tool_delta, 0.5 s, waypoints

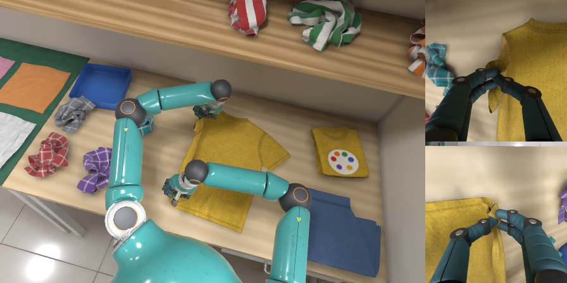R -81 1003 409, -34 94 9, -89 -35 30, 0, tips 0 -5 142, 12 7 144, -12 8 144. L 16 950 727, -23 93 28, 89 32 -32, 0, tips 0 4 142, 12 -5 144, -12 -6 144. Base. Camera 1842, 5 84 53, 100 -6 0

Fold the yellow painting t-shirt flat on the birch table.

R500487496487499500500t500519488i500482491m500482491 L501542493513506503500t500479487i500517491m500518491 B500500500
